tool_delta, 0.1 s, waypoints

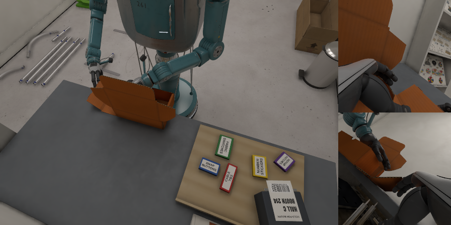R -363 745 614, 19 62 -76, 16 -78 -60, 70, tips 15 4 124, 21 89 125, 4 90 125. L -253 658 520, -87 46 19, 31 19 93, 60, tips 16 -9 124, 21 -84 126, 5 -85 125. Base. Camera 1499, -2 85 53, 100 3 0

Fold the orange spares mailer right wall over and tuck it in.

R500501500501501499501t500500500i500500500m500500500 L491502501502499498499t499501501i500500500m500500500
